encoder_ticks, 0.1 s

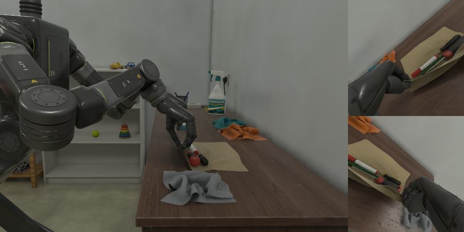R joints 53 45 -57 117 34 -86 59, 484 -180 879, 0 0 -100, 100 -1 0, 0, tips 16 45 121, 21 61 125, 4 56 125, -13 55 121, -27 56 109. L joints 40 19 -44 113 12 -98 47, 487 78 874, 5 0 -100, -100 1 -5, 0, tips 15 -42 125, 22 -55 127, 3 -48 126, -13 -47 122, -27 -49 110. Torso joints 277. Base. Camera 429 -964 1108, 5 98 -18, 100 -4 1
2653,2558,1405,3381,2440,1072,2719,0,16,45,121,21,61,125,4,56,125,-13,55,121,-27,56,109,2506,2261,1550,3337,2184,937,2585,0,15,-42,125,22,-55,127,3,-48,126,-13,-47,122,-27,-49,110,277,0,0,2048

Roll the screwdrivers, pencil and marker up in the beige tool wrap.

2666,2553,1411,3365,2452,1073,2705,0,17,54,117,20,53,122,4,52,123,-13,55,121,-27,56,109,2522,2254,1556,3316,2197,930,2574,0,17,-64,116,20,-40,120,4,-41,122,-13,-48,122,-27,-49,110,277,0,0,2048
